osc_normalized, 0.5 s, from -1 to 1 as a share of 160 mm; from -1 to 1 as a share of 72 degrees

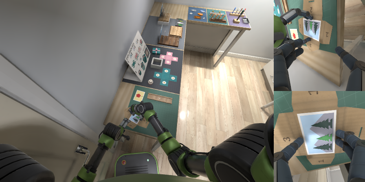R 453 -30 19, 0 0 -100, -57 -82 0, 73, tips 0 -46 145, 12 44 147, -12 44 147. L 356 54 81, 56 -39 -73, -60 42 -68, 72, tips 0 45 145, 12 -44 147, -12 -44 147. Base. Camera 101 -5 955, 53 -4 -85, -8 -100 0

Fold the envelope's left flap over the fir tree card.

[0.046, -0.035, 0.138, -0.037, -0.103, 0.162, -0.17, 0.000, 0.000, 0.000, 0.000, 0.000, 0.000, 0.000, 0.000, 0.000, 0.000, 0.000, 0.000, 0.000, 0.000, 0.000, -0.15, 0.000, 0.000, 0.000, 0.000, 0.000, 0.000, 0.000, 0.000, 0.000, 0.000, 0.000, 0.000]
